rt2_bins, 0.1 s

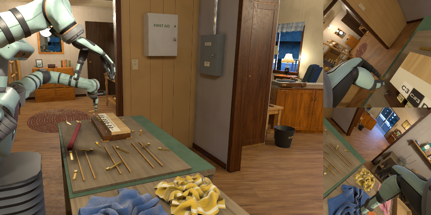R 379 -411 421, 0 0 -100, 100 0 0, 81, tips 13 -10 103, 18 89 104, 3 90 105. L 533 554 95, 1 0 -100, -19 -98 0, 1, tips 13 -30 105, 13 -51 105, 5 -37 57. Base. Camera 258 -1178 506, 39 89 -23, 92 -40 1

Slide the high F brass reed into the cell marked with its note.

0 128 128 128 128 128 128 0 128 128 128 128 128 128 128 128 128 126 114 130 128 126 101 255 128 128 128 128 128 128 128 128 128 128 128 128
